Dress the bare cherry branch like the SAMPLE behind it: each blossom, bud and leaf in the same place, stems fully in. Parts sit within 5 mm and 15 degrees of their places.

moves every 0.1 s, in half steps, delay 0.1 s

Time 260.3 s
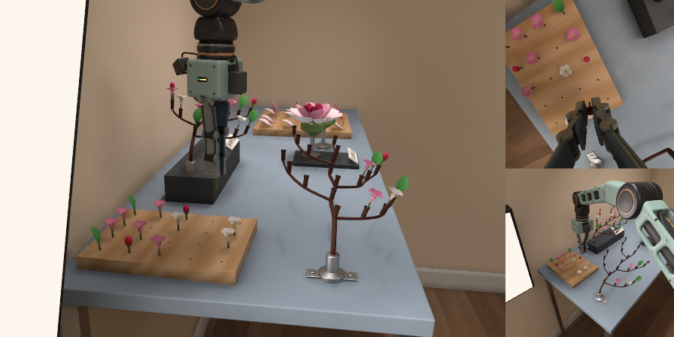C518 R487560452498600493545507589010e565472418

R549454548490536502500
R551460547492536500500
R556462546490536499500
R560468547489538500500
R566476547489538500500
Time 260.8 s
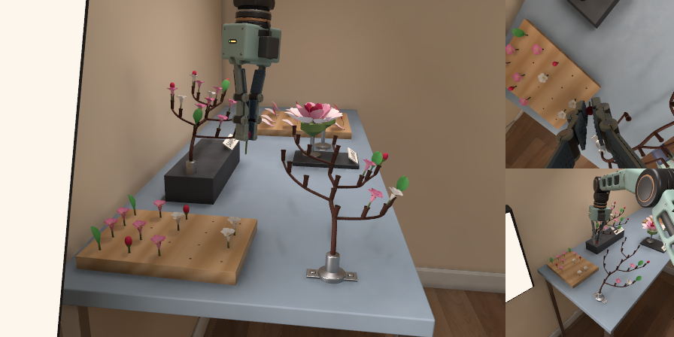C518 R502549465493599485573515567010e576464424

R568480547490536502500
R568488547492536500500
R567494549490536499500
R566498550490536499500
R567500552489536500500
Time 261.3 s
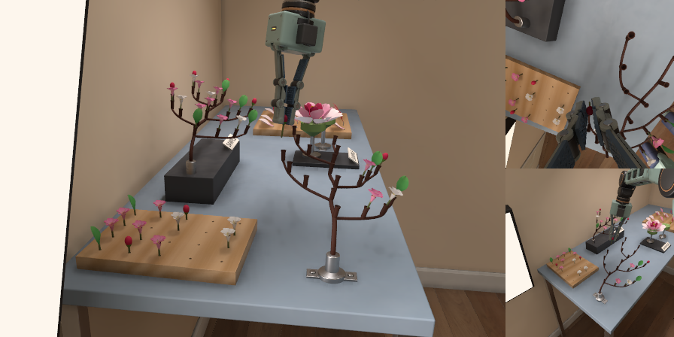C518 R522545480486597479592521533010e587459429

R566500547490534502500
R567502552492536500500
R567504552492538500500
R566506553489536500500
R567508554489536500500
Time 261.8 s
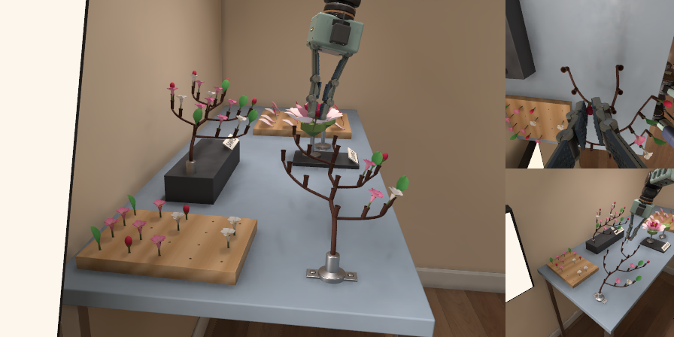C518 R538546492478595476597523501010e597459435

R561512549492530500500
R553514540497520500500
R533512526500510500500
R514506511
hold
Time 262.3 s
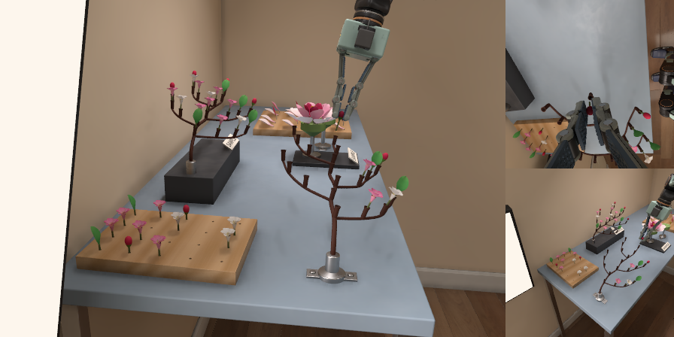C518 R550549501474594476596523484010e602461439

hold
R500500500
R500504500
R499510499501500499500
R497516497503500497500
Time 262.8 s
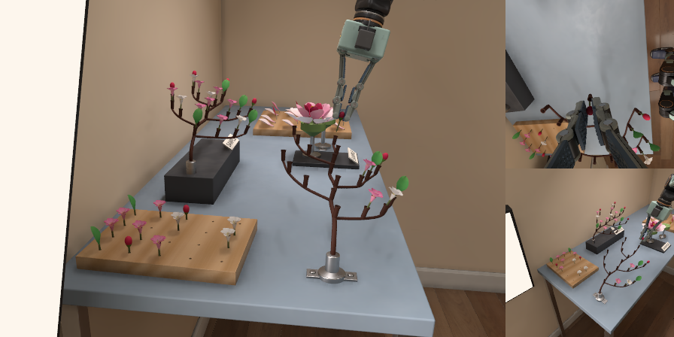C518 R550550501475594477596522484010e601461439

R494522497
R494524497
R496524496
R496516496
hold
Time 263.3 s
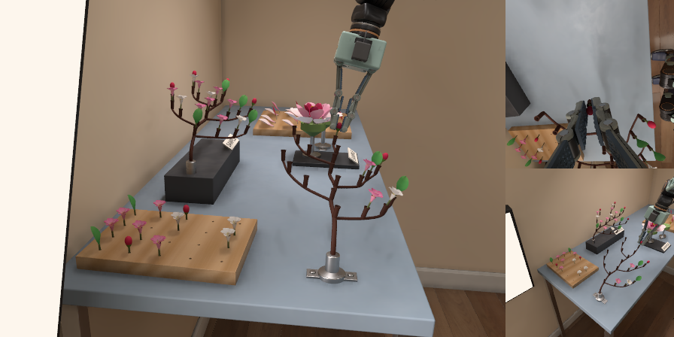C518 R549555500475594478596522484010e600461439

hold
R499504499500500500525
hold
hold
hold
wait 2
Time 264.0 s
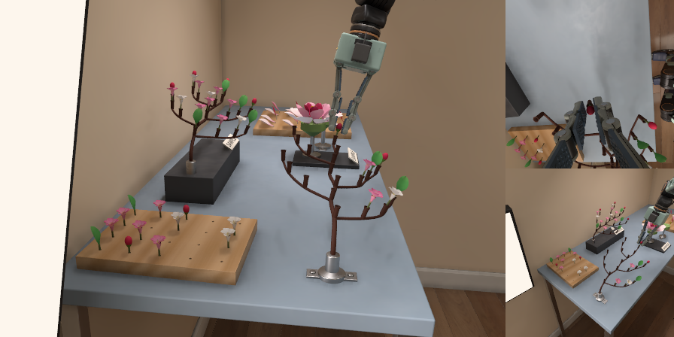C518 R548556500475594478596522484033e600461439

hold
hold
R503488503
R507470507
R501446507501496501500
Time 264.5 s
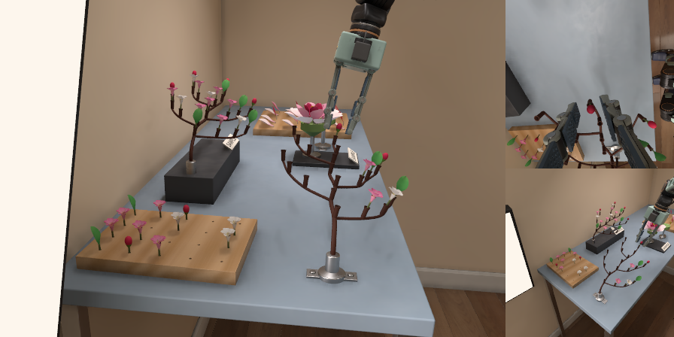C518 R549553501475594478596522484035e600461439

R487422504506488503500
R465416496511480503500
R440424487517474505500
R423444478518470507500
R412462470518468507500
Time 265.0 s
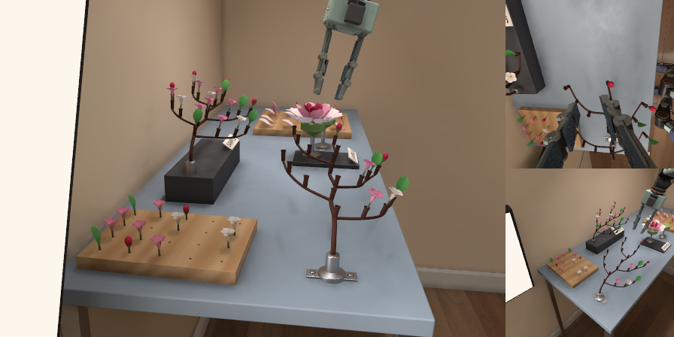C518 R535532498474596485596527510035e598457433

R406480467518468507500e474498480
R405498463518470507500e474500483
R408510463518470507500
R406518461520468508500
R408526463518470507500
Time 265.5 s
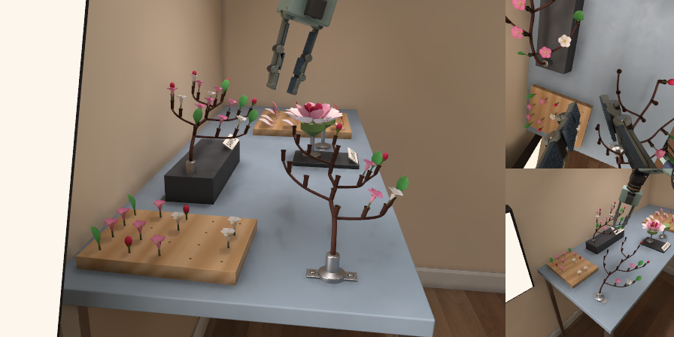C518 R510534488472596494586528542035e590457428

R410530463518470507500
R409534461518470510500
R412536461518470510500
R413536463520470508500
R413538466520470508500
